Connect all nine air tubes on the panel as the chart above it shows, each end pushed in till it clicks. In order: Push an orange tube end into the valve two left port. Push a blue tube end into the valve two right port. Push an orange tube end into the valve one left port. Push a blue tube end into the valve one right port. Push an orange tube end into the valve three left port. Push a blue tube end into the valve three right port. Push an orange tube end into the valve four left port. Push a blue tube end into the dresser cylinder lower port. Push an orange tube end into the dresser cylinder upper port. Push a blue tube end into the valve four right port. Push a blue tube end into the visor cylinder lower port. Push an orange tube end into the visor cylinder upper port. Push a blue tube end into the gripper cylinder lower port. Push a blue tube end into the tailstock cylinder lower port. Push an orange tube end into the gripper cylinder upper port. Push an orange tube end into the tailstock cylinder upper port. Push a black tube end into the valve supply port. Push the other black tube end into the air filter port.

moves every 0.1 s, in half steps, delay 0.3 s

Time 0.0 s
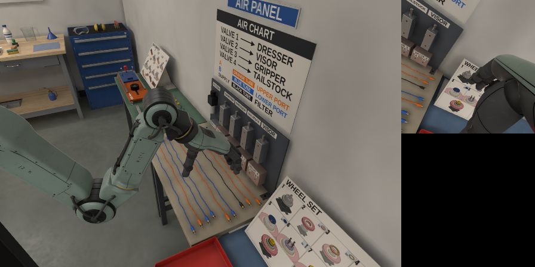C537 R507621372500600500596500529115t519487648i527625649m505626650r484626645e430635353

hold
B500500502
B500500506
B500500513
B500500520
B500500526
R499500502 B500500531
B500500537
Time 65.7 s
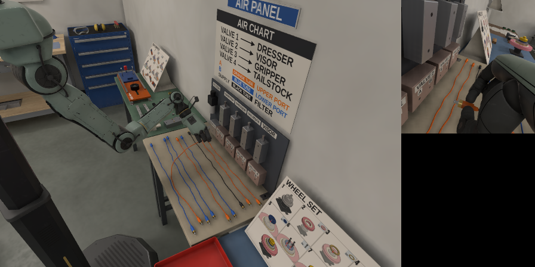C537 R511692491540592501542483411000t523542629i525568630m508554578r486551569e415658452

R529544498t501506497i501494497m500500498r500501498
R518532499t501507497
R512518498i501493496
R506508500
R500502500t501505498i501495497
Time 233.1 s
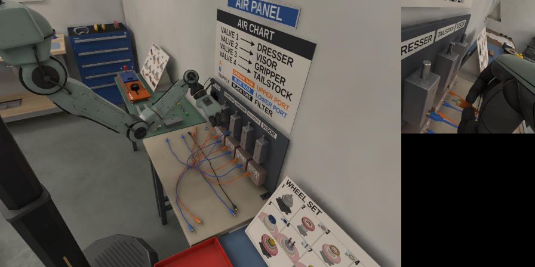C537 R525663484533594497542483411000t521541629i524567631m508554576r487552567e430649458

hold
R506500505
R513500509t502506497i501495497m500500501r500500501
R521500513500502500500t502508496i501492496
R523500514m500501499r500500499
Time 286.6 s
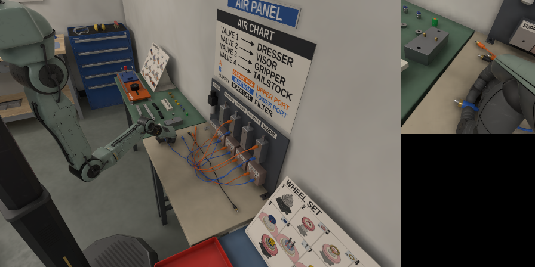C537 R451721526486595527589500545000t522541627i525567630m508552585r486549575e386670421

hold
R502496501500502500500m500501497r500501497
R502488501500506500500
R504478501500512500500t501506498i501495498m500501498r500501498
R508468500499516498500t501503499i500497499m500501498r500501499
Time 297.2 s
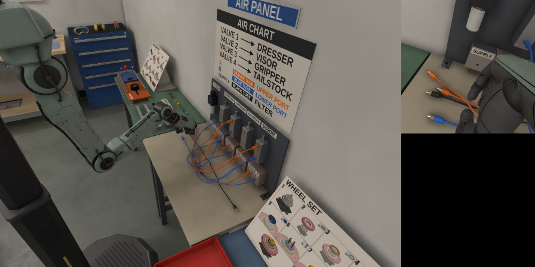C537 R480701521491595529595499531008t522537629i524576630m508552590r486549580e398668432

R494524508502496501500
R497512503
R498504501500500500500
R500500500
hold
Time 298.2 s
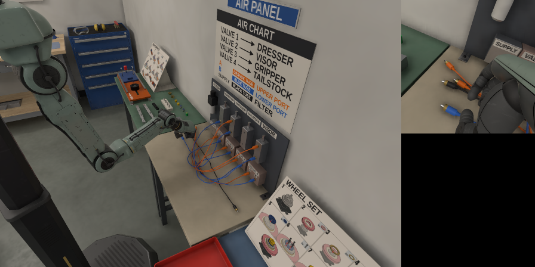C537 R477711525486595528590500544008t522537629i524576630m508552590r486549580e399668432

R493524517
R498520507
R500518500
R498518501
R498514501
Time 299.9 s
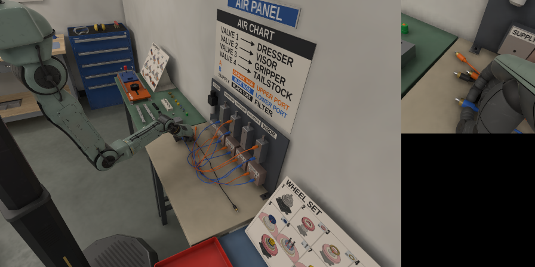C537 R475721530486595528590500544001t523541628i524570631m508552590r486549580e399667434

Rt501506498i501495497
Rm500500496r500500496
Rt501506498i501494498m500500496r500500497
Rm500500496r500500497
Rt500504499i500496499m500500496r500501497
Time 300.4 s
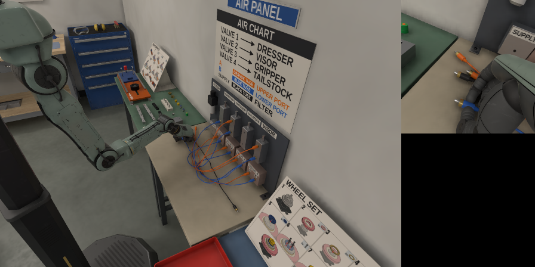C537 R475721530486595528590500544000t523541627i525568629m508551586r486549576e399667434

Rt500502500i500499500m500500496r500501497
Rt500503499i500498499r500501497
R494498495500502500500t501504499i501497499m500501497r500501497
R490492488i501496498r500501498
R484484482500504500500t500502499i500498499m500501498r500501499
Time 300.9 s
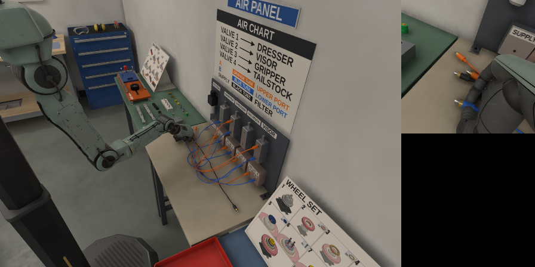C537 R475721530486595528590500544000t523541628i525568630m508552579r486550571e399667434

R480478475500504500500m500501500
R476474470499508498500t500503499i500497499r500500501
R474470464499512498500t501504499
R470462455498518501500i501496498m500500499r500501500
R469454447498524501500t501505498i501495497r500501499
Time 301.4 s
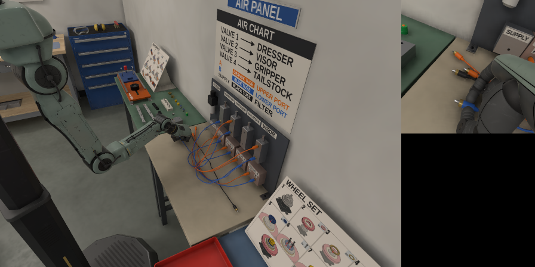C537 R472718526487595528591500542001t522541628i524568630m508553577r486551568e395668430

R469448440498528499500t501506498i501494497
R472444435498530499500t501506497i501494497r500500499
R479442431499530498500m500501499
R487442429499532498500t501507497i501493497
R499442427498532499500
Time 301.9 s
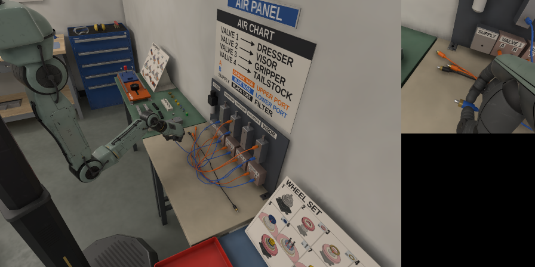C537 R464706513494595530597499523000t523542628i525568630m508553576r486552568e385670419

R508442431496530499500
R519444432496532501500
R530446432498532501500
R542450437498530499500
R551456441498530499500
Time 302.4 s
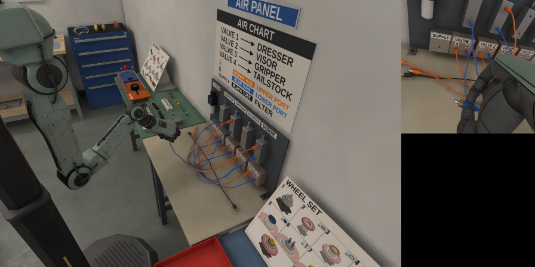C537 R462690493505595530600497494000t522542628i525567630m508554575r486552568e379670411

R561462446498532499500
R568466450496532499500
R576472454496532499500
R582478459498534499500
R587486463497534497500
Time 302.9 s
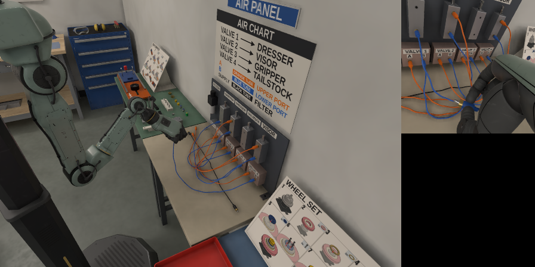C537 R476676474515596526592496462000t522542628i525567630m508554575r486552568e386670419

R589490469497532497500
R589496477498532499500
R590502481496532499500
R592510487496532499500
R591514491497532497500
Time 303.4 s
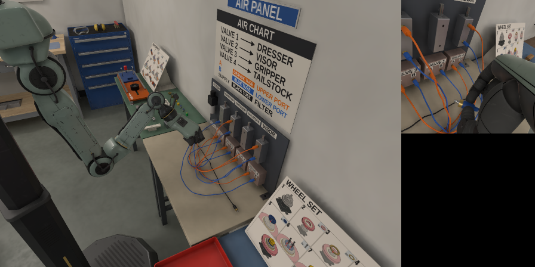C537 R496672464522596520579495439000t522542628i525567630m508554575r486552568e399668428

R590518494497530497500
R587520497499528496500
R576522502499524496500
R566522503498520499500
R547516503499514498500
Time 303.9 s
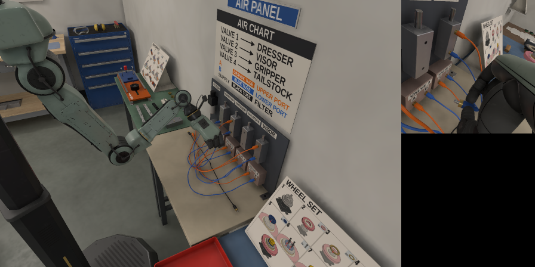C537 R521675460526596510557493418000t522542628i525567630m508554575r486552568e419661438

R530510501499508498500
R515504502
Rt502506498i501495498
Rt502504499i501497499
Rt501503499m500499501
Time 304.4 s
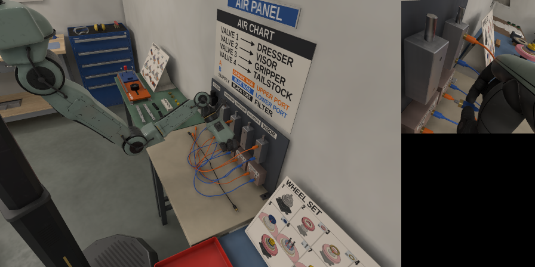C537 R536680461529596505543492410000t522542628i525567630m508554575r486552568e431654443

Rm500499502r500499501
Ri500497498m500499502r500499502
Rt501505498i500496498m500500502
R507500504501502498500t502507497i501494497
R515500508501506498500t501508496i501493496m500500499r500501499
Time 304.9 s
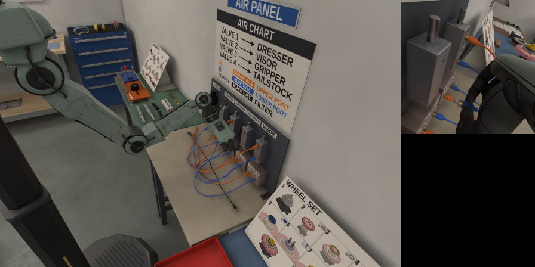C537 R537680461529596504543491410000t523541629i525568631m508553577r486551568e432654444

R521500513501508498500t501509496i501492496
R521500513501508498500m500501498
R517500509501506498500r500500499
R515498508
R512498505
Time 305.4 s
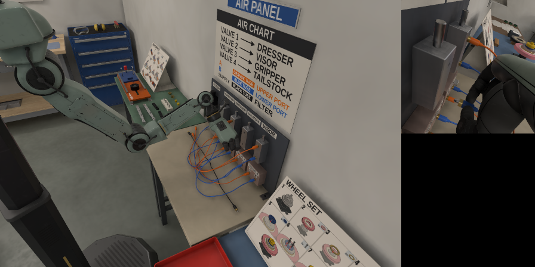C537 R541680463531595504539491408000t523542628i525567631m508553577r486552569e435651446

R509498503
R507500502
R507502502
R507500504
R507498504
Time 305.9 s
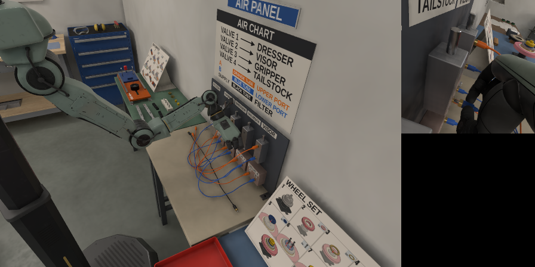C537 R544680464532595504537492407000t523542628i525567631m508554576r486551568e438649448

R507498504t502509496i502491496
R508500506t502511495i502490495
R512500507t503512494i503488493
R515500508t503514493i502486492
R517500509t504515492i502485491
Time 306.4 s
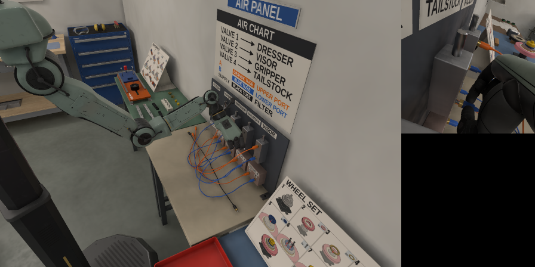C537 R546680465532595504537492407000t522543628i525567631m508554576r486551568e439647448

R520500511t505517491i503483490
Ri503484490
hold
R506500505t503516491i503483490
R502500501
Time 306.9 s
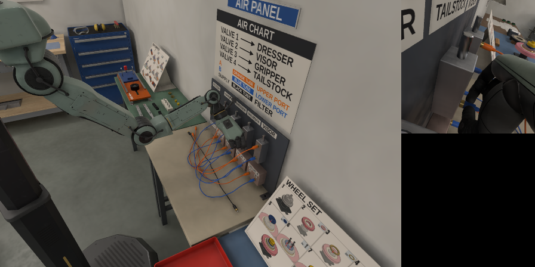C537 R547680466532595504537492407000t521543628i525567631m508554576r486551568e441646449

R502500501
hold
hold
Rt501509496i500491495
Rt499500500i500499500
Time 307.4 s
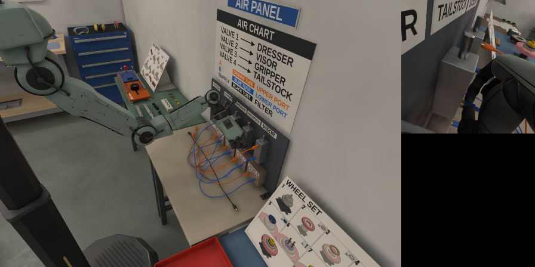C537 R547680466532595504536492407000t522543628i526567631m508554576r486551568e441646449

Rt500499500i501500500
Ri501501500
Rt501499500
Rt501499500i500501500
Rt501495501i500505500m500500501r500500501
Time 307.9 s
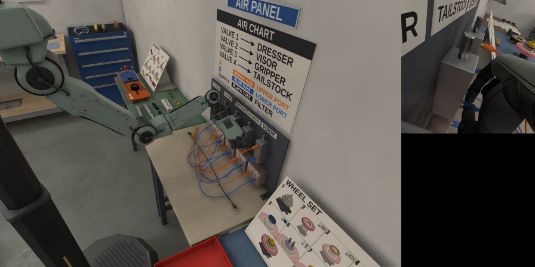C537 R548680466532595504537492407001t521541628i527568631m508554576r486551568e441646449

Rt501492501i498509499m500499506r500498505
Rt500495500i497507499m500500507r500499506
Rt500499500i498503500m500500507r500499507
R498496499t500502500i499499501m500500506r500499506
R495494497m500499505r500498505
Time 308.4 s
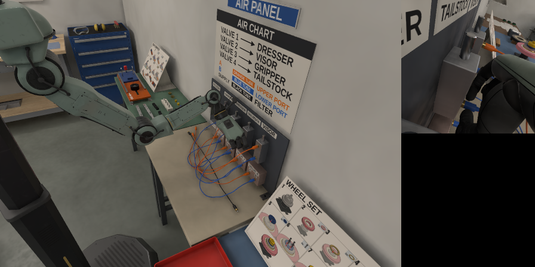C537 R548680466532595504537492407012t522534629i525577630m508554581r486550572e441646449

R489488497m500499504r500499503
R484482494
R479474492
R472468492m500500501
R467458493500496500500
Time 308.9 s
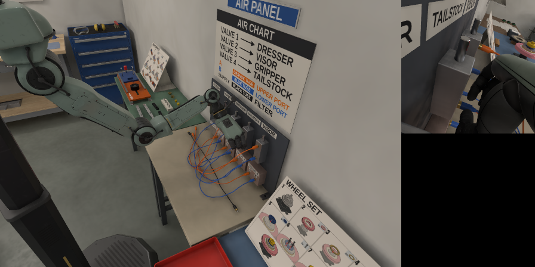C537 R546678465532595504537492407009t522536629i524576631m508553589r486548579e439647448

R459452496500490500500
R449446505500484500500
R440444516501480502500
R436448530501476502500
R434456545502472501500
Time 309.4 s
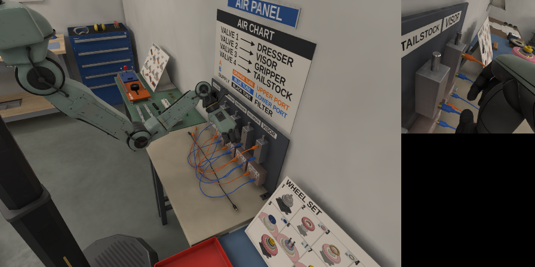C537 R535665464532595507543492410009t522537629i524576631m508553590r486548579e433652446

R436468559502472501500
R441482566501474502500
R447494573501474502500
R450504578501472502500
R453512581501472502500
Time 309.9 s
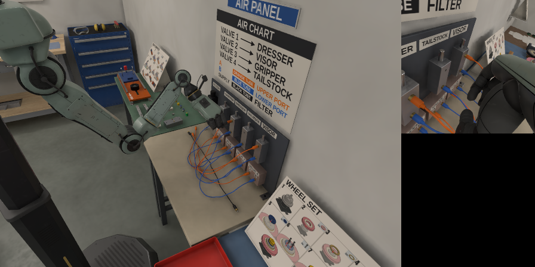C537 R519655476529594515562493422009t522537629i524576631m508553590r486548579e426656447

R456520582502472501500
R460528583502472501500
R464534582502472501500
R467540579501472502500
R471548578501472504500
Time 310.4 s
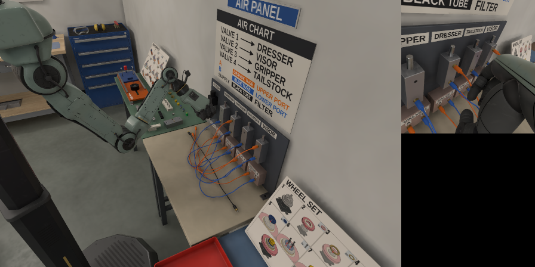C537 R506658498524595522580494441009t522537629i524576631m508553590r486548579e418658451

R473554575503472503500
R476558572502472501500
R479562569501472502500
R482566564501472504500
R484570559503472503500
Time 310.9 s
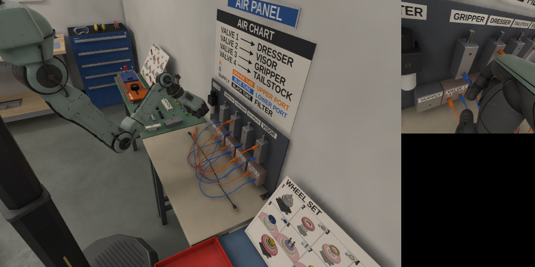C537 R497671520515595527593496464009t522537629i524576631m508553590r486548579e412659452

R487574554503474503500
R490576549503474503500
R492578544502474501500
R494576535502478501500
R495570526502484501500
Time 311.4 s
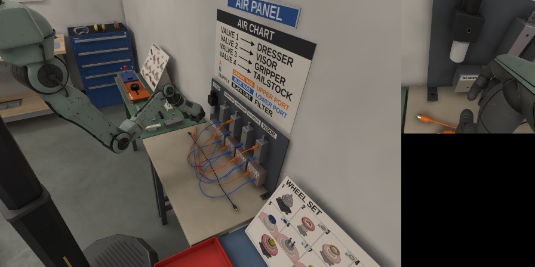C537 R492690537504595530599499489009t522537629i524576631m508553590r486548579e410660452

R499556519502490501500
R502538512502494499500
R502520506
R500508500
hold
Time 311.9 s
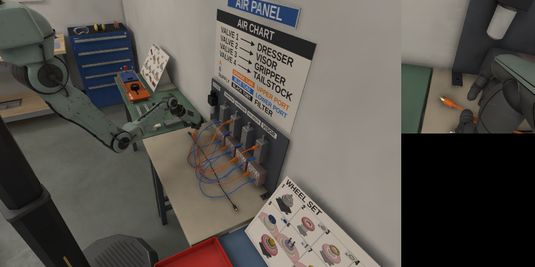C537 R490709546498595530600500506009t522537629i524576631m508553590r486548579e410659453

hold
hold
R508508512
R513516523
R516520531
R517522535
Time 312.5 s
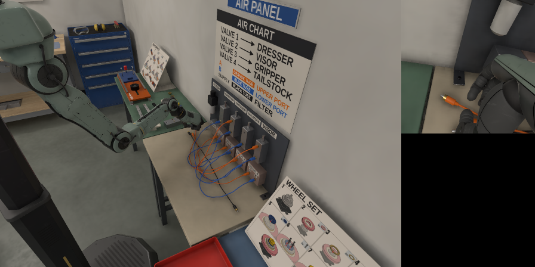C537 R490710546498595531600500506009t522537629i524576631m508553590r486548579e410660453

R514522527
R509520516
R502520506
R500520500
R500518500
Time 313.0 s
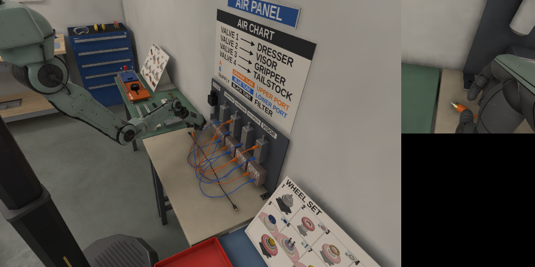C537 R495716554498595531600500506009t522537629i524576631m508553590r486548579e416654461

R499512502
R498508501
R500502500
Ri500500499
hold
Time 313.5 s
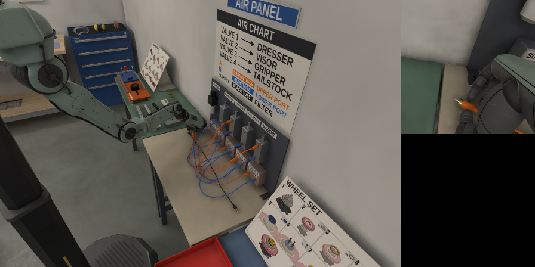C537 R495721554498595531600500506008t522537629i524576631m508553590r486548579e416653462

Rt500501500i500498500
Rt500504500i500495500
hold
Ri501495500
R502500499i501495500
Rt500502500i501495500
Rt500499499i500499499
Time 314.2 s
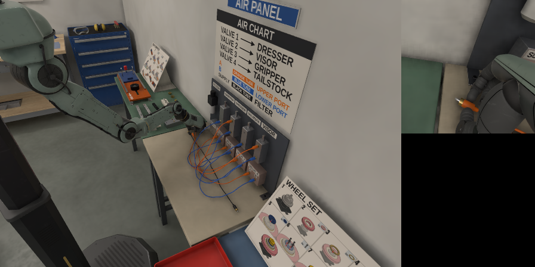C537 R495721554498595531600500506003t523540628i524572630m508553590r486548579e416653462

Rt500502498i500498498m500500497r500500498
Rt501506497i501495496m500499496r500500496
hold
R498500501t501507498i501494498m500500496r500500497
Rt500505499i500495499m500500496r500500497
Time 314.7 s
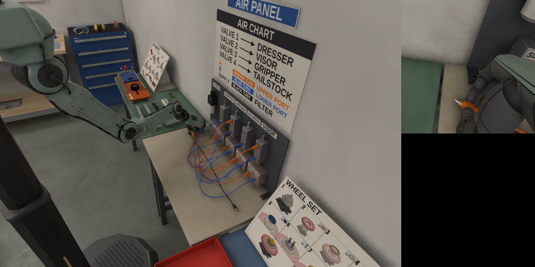C537 R495721554498595531600500506001t523540628i525568630m508553588r486548578e416653462

Rm500500496r500500497
Ri501495497m500500496r500501497
Rm500500496r500501497
hold
Rt501505498m500501497r500501497
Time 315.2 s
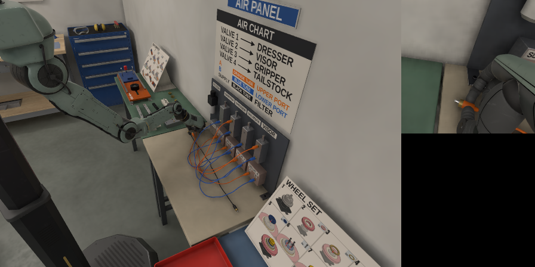C537 R495721554498595531600500506000t522542628i524568631m508552582r487549573e416653462

hold
hold
Rm500501499r500502499
hold
hold
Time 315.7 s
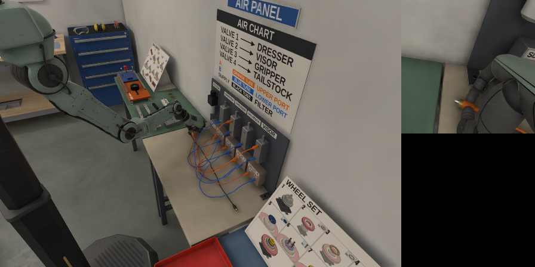C537 R495721554498595531600500506000t522542628i525568630m508554576r486552568e416653462

R499496498
R498490499
R497482497500502500500
R494476494
R484478490499504498500
R474482485497508497500
R464484477496514493500
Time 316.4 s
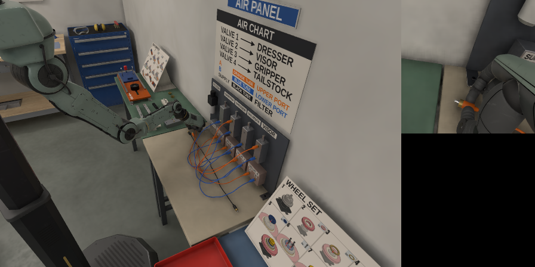C537 R494718554498595531600500505000t522542628i525568630m508554576r486552568e415655460

R457484467495518491500t501506497i501494497
R450480459493522490500
R449472451492524488500t501507497i501493497
R455466442490526488500
R463460440490528488500
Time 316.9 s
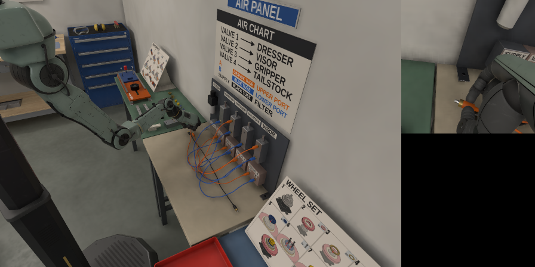C537 R487713548506596528600495495000t522542628i525568630m508554576r486552568e407659456

R474454441490528488500
R483452438490528488500
R493448442490528486500
R503448443490526486500
R515444445490526488500
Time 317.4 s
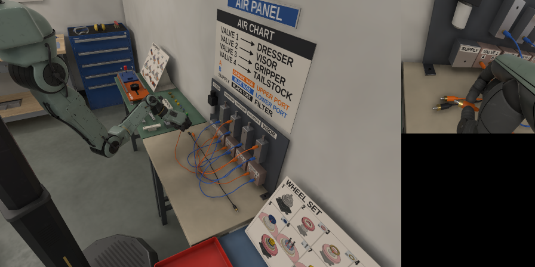C537 R476702530525595517593481469000t522542628i525567631m508554576r486552568e397664448

R524442449490528488500
R535442456490530488500
R544444459490530488500
R552444465490528486500
R560446471490528486500
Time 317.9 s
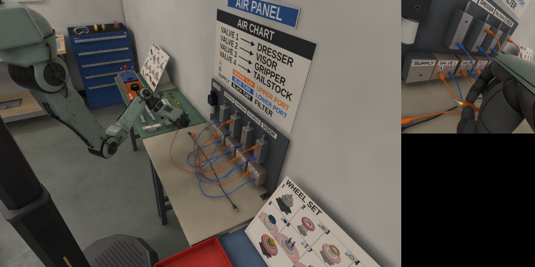C537 R479686514538592501580468449000t522542628i525567631m508554576r486552568e398663450

R568448482490530486500
R572454489490530486500
R574460496490528488500
R570466502490526488500
R563474508493522490500
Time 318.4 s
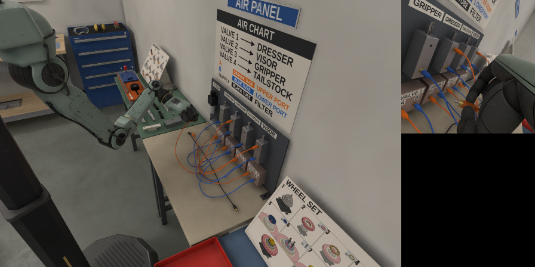C537 R496671506547586482559454433000t522542628i525567631m508554576r486552568e409656462

R555480510495520491500
R541486511496514493500
R525492507496508495500
R511496503
hold
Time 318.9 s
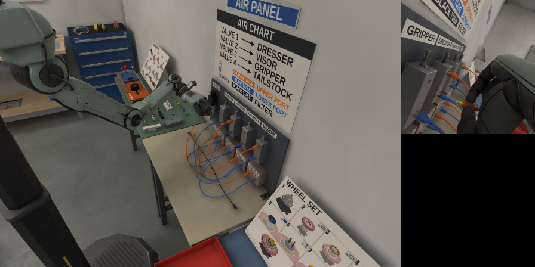C537 R513663506549580464537444426000t522542628i525567631m508554576r486552568e423640477

hold
hold
hold
R499500502
hold
